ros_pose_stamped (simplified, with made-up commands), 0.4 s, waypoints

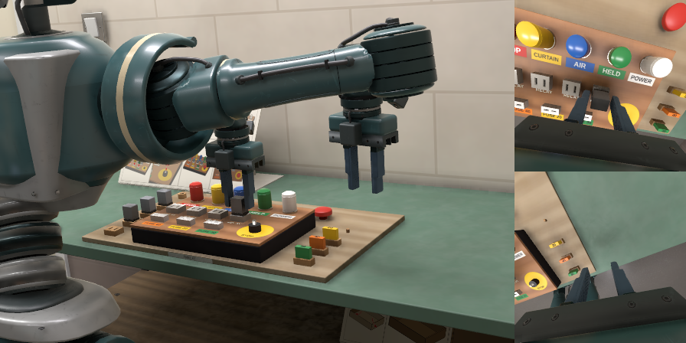R 385 -348 163, -1 0 -100, -17 -99 0, 39. L 424 -48 91, 0 0 -100, 0 -100 0, 38. Base. Camera -730 -902 530, 79 55 -26, 55 -83 -9
right_pose: {position: {x: 0.3852, y: -0.3478, z: 0.1633}, orientation: {x: -0.996, y: 0.085, z: 0.003, w: 0.001}}
right_gripper: {position: 0.0387}
left_pose: {position: {x: 0.4235, y: -0.0477, z: 0.0907}, orientation: {x: -1.000, y: -0.002, z: -0.002, w: 0.001}}
left_gripper: {position: 0.0379}
base: {forward: 0.0000, left: 0.0000, turn_left: 0.000}

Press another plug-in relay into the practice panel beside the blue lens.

right_pose: {position: {x: 0.3855, y: -0.3478, z: 0.1633}, orientation: {x: -0.997, y: 0.081, z: 0.000, w: 0.001}}
left_pose: {position: {x: 0.4227, y: -0.0448, z: 0.1356}, orientation: {x: -1.000, y: -0.006, z: 0.002, w: 0.000}}
base: {forward: -0.0002, left: -0.0002, turn_left: 0.000}
